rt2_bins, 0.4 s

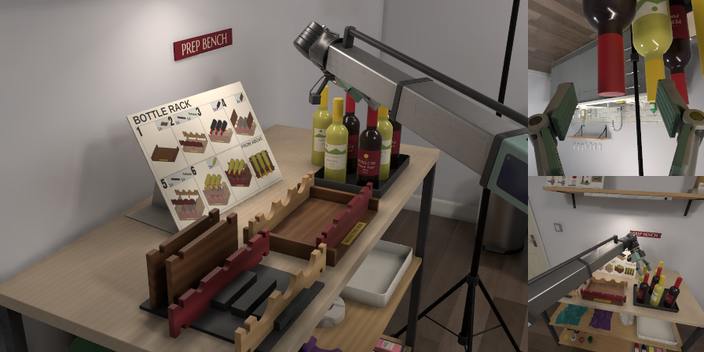R 696 -598 249, -46 -54 -71, 76 -65 0, 73. Camera 244 817 642, 43 -82 -38, -88 -47 0

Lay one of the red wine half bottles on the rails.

0 119 122 90 128 128 128 60
